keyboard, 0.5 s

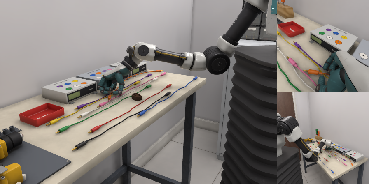R -117 385 1050, -8 88 -47, -98 0 17, 9, tips 18 29 106, 18 64 107, 6 43 74, -10 40 65, -21 39 59. Base. Camera 390, 0 33 94, 100 1 0

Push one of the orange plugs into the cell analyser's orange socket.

> a2 f4 s4 q10 thumb -1 -3 1 index -1 2 3 middle 0 0 2 ring 0 0 2 little 0 0 2
